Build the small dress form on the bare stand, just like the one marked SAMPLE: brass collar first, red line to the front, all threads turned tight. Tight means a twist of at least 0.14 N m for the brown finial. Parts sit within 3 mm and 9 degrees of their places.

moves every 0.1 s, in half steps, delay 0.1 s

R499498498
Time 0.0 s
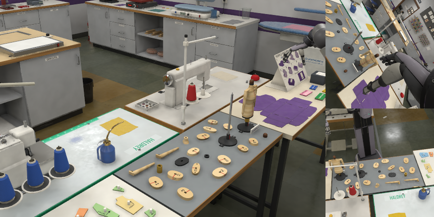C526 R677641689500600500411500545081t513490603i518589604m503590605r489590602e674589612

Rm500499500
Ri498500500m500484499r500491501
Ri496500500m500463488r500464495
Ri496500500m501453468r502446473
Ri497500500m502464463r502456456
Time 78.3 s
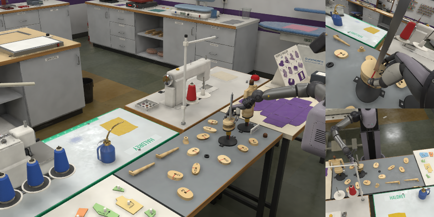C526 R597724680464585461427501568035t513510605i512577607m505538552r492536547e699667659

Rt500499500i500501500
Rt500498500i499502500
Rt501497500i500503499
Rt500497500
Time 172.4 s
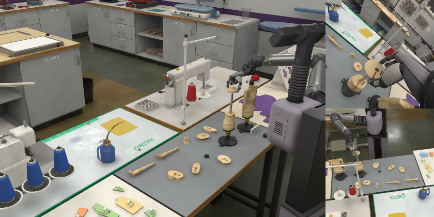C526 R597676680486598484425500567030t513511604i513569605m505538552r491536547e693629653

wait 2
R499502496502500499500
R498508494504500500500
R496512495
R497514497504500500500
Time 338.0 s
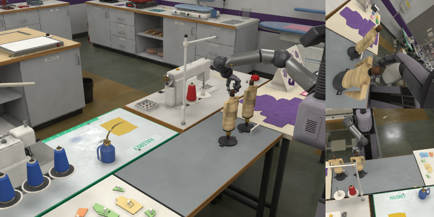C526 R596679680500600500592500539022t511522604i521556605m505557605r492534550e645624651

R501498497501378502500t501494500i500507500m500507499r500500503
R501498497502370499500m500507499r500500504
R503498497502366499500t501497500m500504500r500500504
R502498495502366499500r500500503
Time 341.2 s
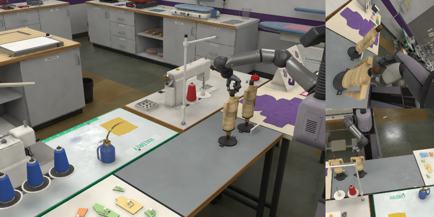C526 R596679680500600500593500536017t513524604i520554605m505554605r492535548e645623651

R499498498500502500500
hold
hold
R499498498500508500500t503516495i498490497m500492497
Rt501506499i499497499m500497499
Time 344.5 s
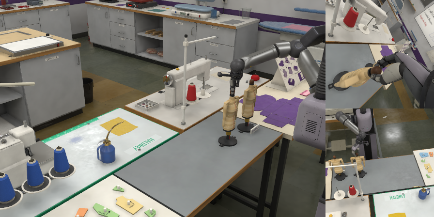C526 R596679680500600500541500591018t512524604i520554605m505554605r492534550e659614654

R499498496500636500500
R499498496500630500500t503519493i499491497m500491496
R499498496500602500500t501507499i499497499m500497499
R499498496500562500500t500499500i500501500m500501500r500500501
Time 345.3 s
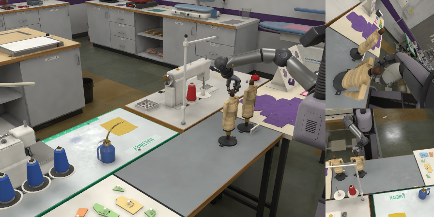C526 R596679680500600500587500550024t511521604i520557605m505558606r492534550e646622651

R500498496500368500500r500500504
R502498495500368500500i500503500m500503500r500500504
R502498495500368500500r500500503
R500498496500368500500
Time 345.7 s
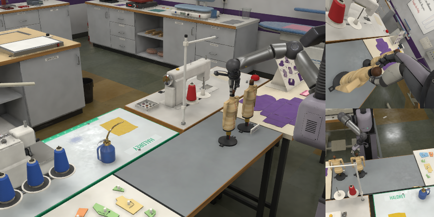C526 R596679680500600500534500594035t512516604i520563606m505564605r492534554e659614653

R500498496500368500500
R500498496502368499500
R501498497503368501500
R501496497501370502500t501504500i500495500m500495500
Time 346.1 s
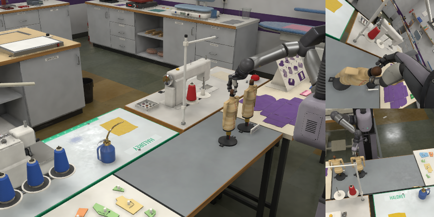C526 R596679680501600500456501590035t512515604i520563606m505563605r492534555e680614663

R501496497501386502500t501505500i500494500
R500496500503406501500i500494500m500494500
R500498500503434501500t500504500i500494500m500494500
R497498499503458501500t500504500i500494500m500494500
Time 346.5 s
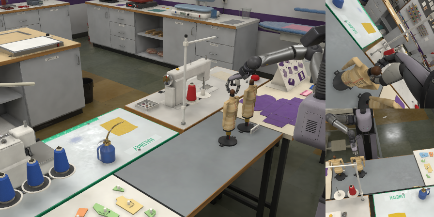C526 R596679680500600500415500553024t513520604i520556606m505557606r492534555e690622669

R499500498500488500500t500504500i500494500m500494500
R499498498500516500500t500503499i499497499m500498499
R500500496500558500500t501513496i498493497m500494497r500500499
R500500496500594500500t502522493i498489496m499490495r500500497
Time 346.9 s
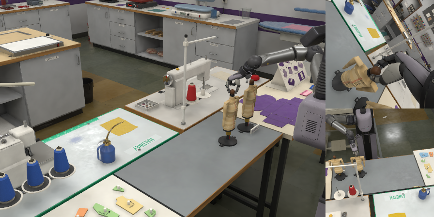C526 R596679680500600500414500551021t513521604i520554606m505554606r492534555e691623670

R500498496500620500500t503525491i498487495m499488494
R499498496500632500500i498486495m499487494
R499498498503636501500r500500498
R499498498503638501500r500500498
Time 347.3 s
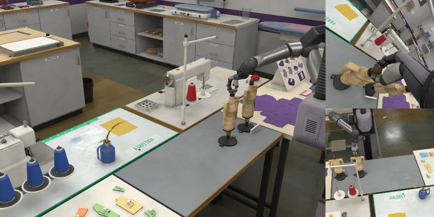C526 R596679680500600499468501595017t512523604i520553605m504553605r492534552e677613661

R499498496502638499500r500500498
R499498496502638499500
R499498496502638499500t504524491i498487496m501489495r500500498
R499498496502636499500
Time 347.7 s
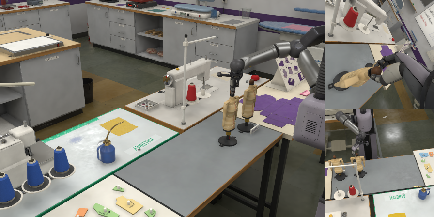C526 R596679680500600500541500591017t511523604i520553605m504553605r492534550e659614654

R499498496500636500500
R499498496500630500500r500501499
R497498497500596500500
hold
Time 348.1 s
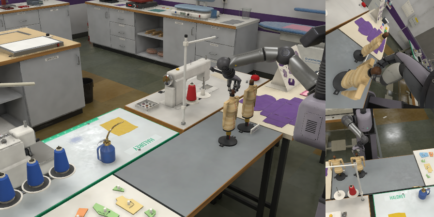C526 R596679680500600500590500544017t510523604i521552606m506554605r492535548e647622651

hold
R499500496t507523491i497487495m499486494r499501499
hold
hold
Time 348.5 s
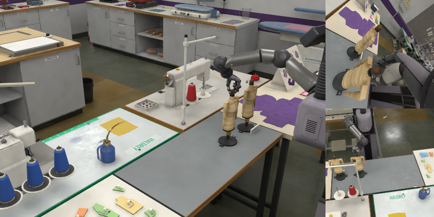C526 R596679680500600500594500535017t512524604i521553606m505554605r491535547e645624651

R497498497498508501500t504518494i497490496m499490496
Rt501506499i499496499m500497499
R497498497498474501500t499499500i501500500m500501500
R497498497500430500500t499498500i501501500m501502500
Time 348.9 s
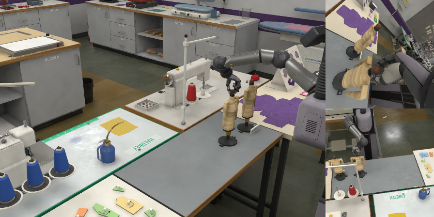C526 R596679680500600500595500532019t512523604i521554606m505555605r491536547e644624651

R499498498501394502500t499497500i500502500m500503500e561440503
R499500498501374502500t499496500i499503500m500503500
R501498497500368500500t500493500i500509499m500507499r501499504
R500498496500366500500t501495500i499507499m500505499r501498505
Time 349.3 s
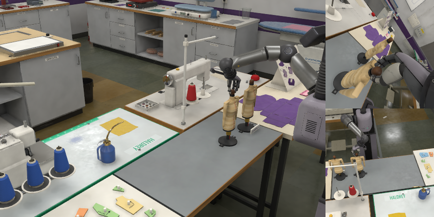C526 R596679680500600500565500576026t511520604i521558606m505559606r491536547e651617651

R502496495500366500500m500503500r501498506
R500498496500368500500i499501500r500499505
R500498496500368500500
R500498496503368501500
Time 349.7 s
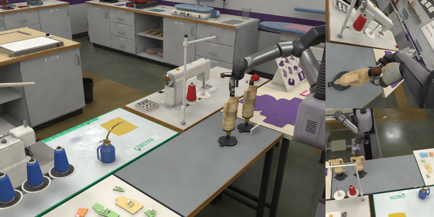C526 R596679680500600499499501600035t512516604i520564605m505563605r492533554e667612656

R500498496503368501500
R501498497501370502500t500504500i500496500m500495500
R501498497501386502500i500495500
R500498500503406501500t500504500m500495500
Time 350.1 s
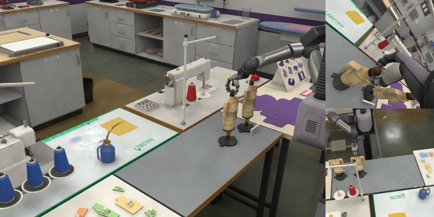C526 R596679680501600499434501575031t512517604i520562605m505561605r492533555e684616665

R500496500503434501500t500504500i500495500m500495500
R499496498503460501500i500495500m500495500
R499498498500488500500t500503500i500495500m500495500
R499498498500518500500t500499500i500495500m500499499
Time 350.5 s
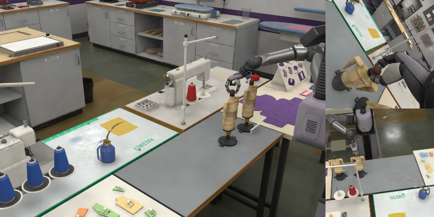C526 R596679680500600500412500547022t512521604i520556605m505555606r492533555e691623670

R499500496500558500500i500499500m500498499
R500500496500594500500t501509498i499496499m500494498
R500500496500618500500t502517496i498493498m500491497r500500498
R501498497500630500500t501515496
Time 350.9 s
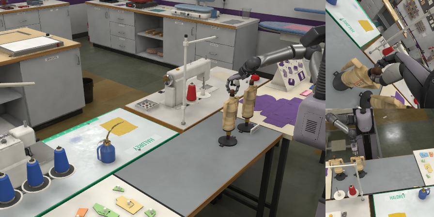C526 R596679680500600499436501577019t512522604i520554605m505555605r492533555e685617665

R499498498502636499500t502516496i499492497m499490496r500500497
R499498498502638499500t502518494i499491496m499489495
R499498496502638499500t502520493i499490496m499488495r500500498
R500498496502638499500t503523492i498490497m500488495r500500498
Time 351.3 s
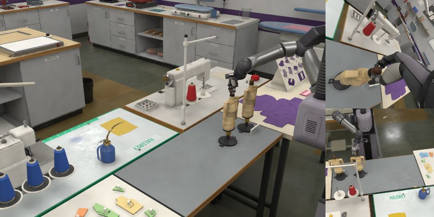C526 R596679680500600499495501600018t512523604i520553605m505553605r492533552e672612659

R500498496502638499500r500500498
R499498496502636499500i498490497r500500498
R498498494502636499500t502523492r500500498
R498498494502630499500t502517494i499492497m500490496
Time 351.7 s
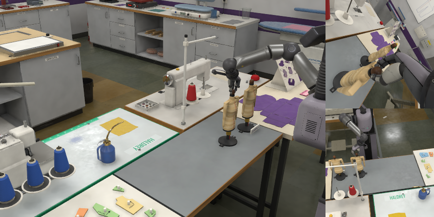C526 R596679680500600499565501576018t512523604i520553605m505554605r492534550e655615652

R498498494500602500500t501506499i499497499m500496499r500500501
R498498494500562500500t500499500i500501500m500501500
R499498496500496500500t500497500i500502500m500501499
R499498496500438500500t500496500i500503500m500502499
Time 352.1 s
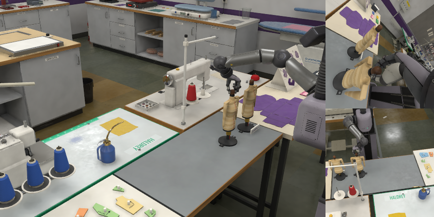C526 R596679680500600500594500534021t512522604i520555605m505556606r492533550e645624651

R500498496501396502500t501495500i499503500m500503500e559442503
R501498497501376502500t501495500i499507500m500507500r500500502
R501498497500370500500m500507500r500500504
R501498497502368499500i500504500m500504500r500500504
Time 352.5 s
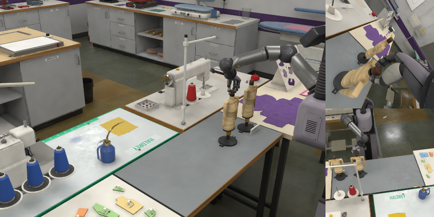C526 R596679680500600500558501581033t513517604i520562605m505563605r492533552e655615652

R500498496502366499500r500500503
R500496496500366500500m500499500
R500496496500366500500
R500496496501368502500r500500501
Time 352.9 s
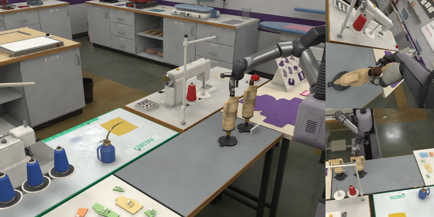C526 R596679680500600499498501600035t513516604i520563605m505564605r492533555e667612656

R500498496501368502500
R501498497501372502500t500503501i500496500m500496500
R501498497503386501500t500504501i500495500m500495500
R502498499503408501500t500504500i500495500m500495500
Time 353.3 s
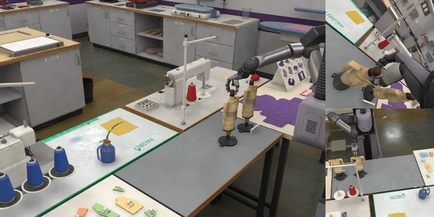C526 R596679680500600499428501570030t513518605i520560605m505560605r492533556e687619667

R499498498503434501500t500505500i500495500m500495500
R499498498501460502500t500505500i500495500m500495500
R499498498500488500500i500495500m500495500
R499498498500516500500t499500500i500495500m500499500
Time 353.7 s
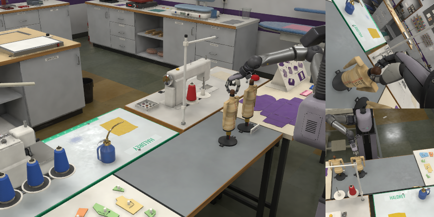C526 R596679680500600500412500547021t513521605i520555605m505556606r492533556e691623670

R499500498500556500500t500506498i500497499m500497498
R499500496500594500500t501516495i499493498m500493497r500500498
R499500496500620500500t503523492i498491497m500490496
R499498498502632499500i498490497r500500497
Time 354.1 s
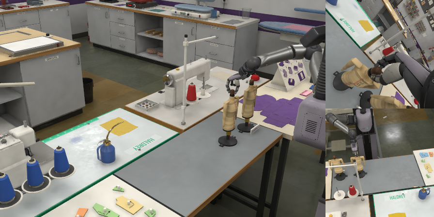C526 R596679680500600499436501577018t512523604i520554605m505555605r492533554e685617665

R499498498502636499500t504523492i498489496m500489495
R499498498502638499500t504524491i498488496m499488495r500500498
R499498498502638499500r500500498
R499498496502638499500i498489496r500500498
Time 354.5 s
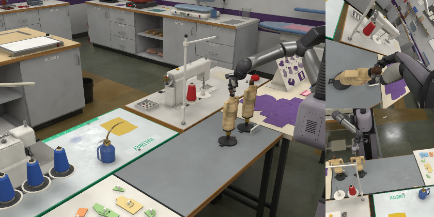C526 R596679680500600499505501600017t512523604i520553605m505554605r492533552e668612657

R499498496502636499500
R499498496502636499500r500500498
R499498496502636499500
R499498496500630500500
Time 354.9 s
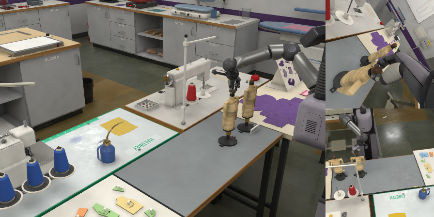C526 R596679680500600500571500570017t512524604i520553605m504554605r492533549e652617651

R499498496500594500500r500501498
R499498496500554500500
hold
hold
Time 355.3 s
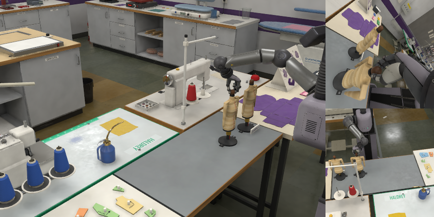C526 R596679680500600500593500537017t512524604i520554605m504554605r492534548e645623651

Ri498488495r500501499
R499498496
R499498496500502500500t503518494i498490497m500491496r500501500
R499498496500508500500t501506499i499497500m500497499r500500501
Rt500499500i500501500m500501500r500499501
